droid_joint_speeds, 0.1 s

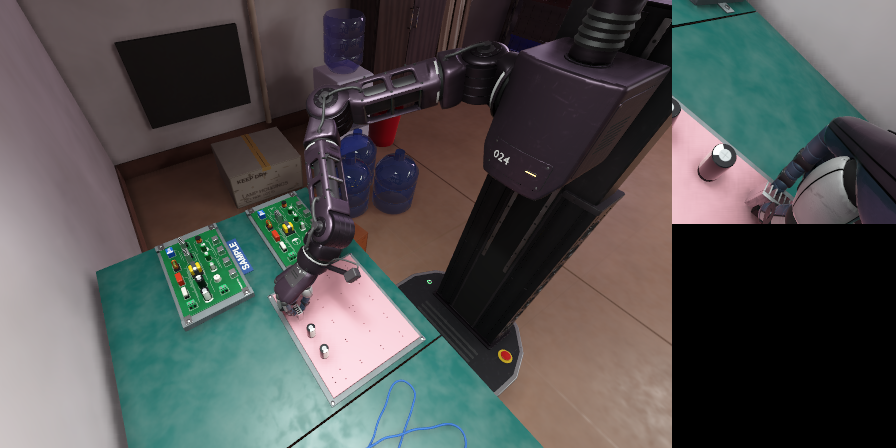R joints 76 34 -105 94 36 -58 84, 558 -96 27, 0 1 -100, 100 -1 0, 3, tips 13 27 104, 13 48 106, 5 36 62, -8 34 55, -18 33 50. Torso joints 631. Base. Camera 682 225 640, -39 -57 -73, -83 56 1

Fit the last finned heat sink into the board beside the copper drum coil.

[0.07, 0.04, 0.03, 0.08, 0.07, -0.06, -0.03, 0.99, 0.005, 0.019, -0.005, 0.005, -0.017, -0.010, 0.000, 0.000, -0.010, 0.000, 0.000, -0.010, 0.000, 0.000, 0.000, 0.000, 0.000, 0.000, 0.00]
